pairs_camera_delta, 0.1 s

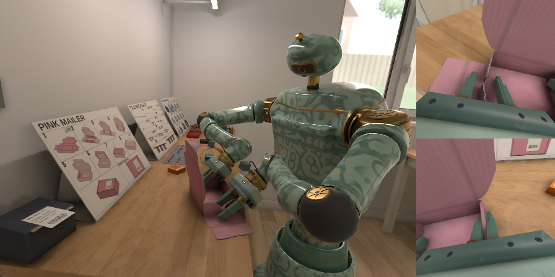R -40 168 795, -77 63 -11, -32 -23 92, 6. L 36 214 647, -79 61 -10, -31 -25 92, 40. Base. Camera 377, 5 -97 -24

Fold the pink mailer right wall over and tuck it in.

R: position x=-2 y=+5 z=+2 rotation rx=-0.4 ry=-0.3 rz=+1.1 grip=-6 | L: position x=+2 y=-8 z=-3 rotation rx=+0.4 ry=+0.1 rz=-0.3 | base forward=+0 left=+0 turn_left=+0.0
